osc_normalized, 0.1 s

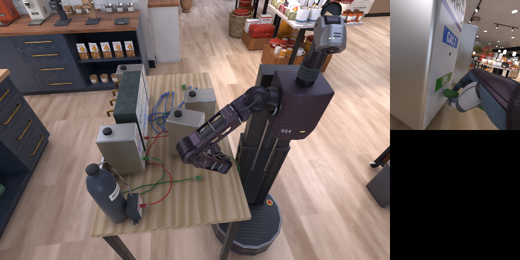R -40 -336 910, -43 -53 -73, -90 16 42, 4, tips 12 29 104, 13 51 105, 6 38 52, -9 36 46, -19 35 43. Base. Camera 715 -347 1830, -70 -4 -71, -6 100 0

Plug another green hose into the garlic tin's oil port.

[0.000, 0.000, 0.000, 0.000, 0.000, 0.000, 1.00, 0.000, 0.000, 0.000, 0.000, 0.000, 0.000, 0.000, 0.000, 0.000, 0.000, 0.000, 0.000, 0.000, 0.000, 0.000, 0.000, 0.000, 0.000]
